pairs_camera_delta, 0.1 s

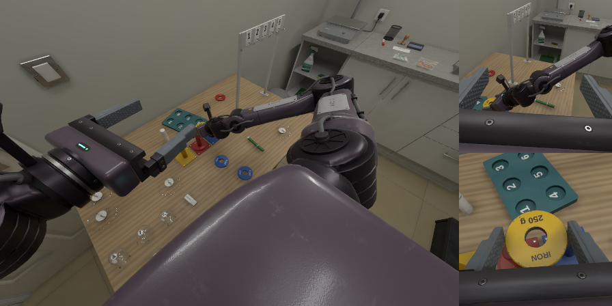R -134 -133 760, -47 -19 86, 80 -50 33, 74. L -117 -57 257, 47 -62 63, 88 42 -24, 110. Camera 1492, 0 -56 -83

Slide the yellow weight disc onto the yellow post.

R: position x=-37 y=+37 z=-16 rotation rx=-0.1 ry=-0.8 rz=-1.3 grip=-10 | L: position x=-1 y=+0 z=+0 rotation rx=+0.1 ry=+0.0 rz=+0.0
